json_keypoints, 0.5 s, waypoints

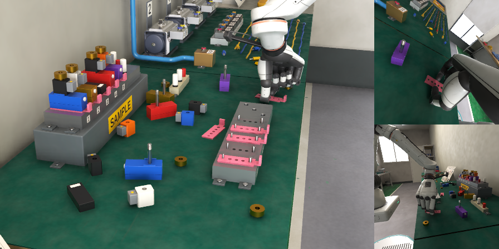R 472 -186 -2, 0 -2 -100, -21 -98 2, 10, tips 25 43 155, 25 87 157, 9 62 95, -14 58 85, -30 58 76. Base. Camera 350 1157 517, 24 -88 -41, -96 -27 2
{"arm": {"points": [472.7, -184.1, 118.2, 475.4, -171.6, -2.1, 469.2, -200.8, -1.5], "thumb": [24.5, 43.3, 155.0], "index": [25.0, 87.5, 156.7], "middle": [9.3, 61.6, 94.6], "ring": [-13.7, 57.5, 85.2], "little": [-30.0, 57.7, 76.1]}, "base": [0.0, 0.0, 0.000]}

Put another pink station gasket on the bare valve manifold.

{"arm": {"points": [473.7, -161.3, 166.7, 475.2, -153.6, 46.6, 471.4, -173.2, 46.9], "thumb": [25.5, 55.3, 150.1], "index": [27.0, 76.5, 151.7], "middle": [9.3, 64.4, 88.9], "ring": [-14.8, 60.3, 79.7], "little": [-30.0, 58.7, 73.1]}, "base": [0.1, 0.0, 0.000]}
